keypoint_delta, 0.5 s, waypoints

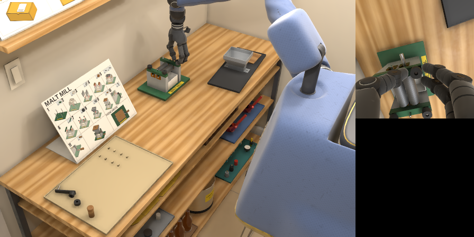R 5 1148 1925, 0 100 -1, 63 0 -78, 27, tips 0 -25 176, 15 25 178, -15 24 178. Base. Camera 1297, 0 63 78, 100 -1 0

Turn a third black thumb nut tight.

R500500496482499460516500543t500500500i500500500m500500500 B500500500
